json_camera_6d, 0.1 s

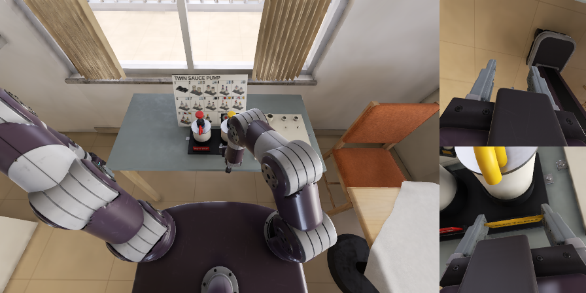R 59 0 945, 1 -23 97, 100 0 -1, 89. L -465 120 694, 1 53 85, 100 -2 0, 54. Base. Head 0 58. Camera 868, 0 -53 -85
{"right": {"position": [0.059, 0.000, 0.945], "rotation": [0.002, -0.973, -0.229, 1.000, 0.004, -0.007], "gripper": 0.089}, "left": {"position": [-0.465, 0.120, 0.694], "rotation": [-0.023, -0.846, 0.532, 1.000, -0.024, 0.005], "gripper": 0.054}, "base": [0.000, 0.000, 0.000], "head": [0.001, 1.014]}

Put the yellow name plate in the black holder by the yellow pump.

{"right": {"position": [0.055, -0.008, 0.948], "rotation": [0.002, -0.973, -0.230, 1.000, 0.003, -0.004], "gripper": 0.079}, "left": {"position": [-0.465, 0.120, 0.694], "rotation": [-0.023, -0.846, 0.533, 1.000, -0.025, 0.004], "gripper": 0.054}, "base": [0.000, 0.000, 0.000], "head": [0.001, 1.014]}
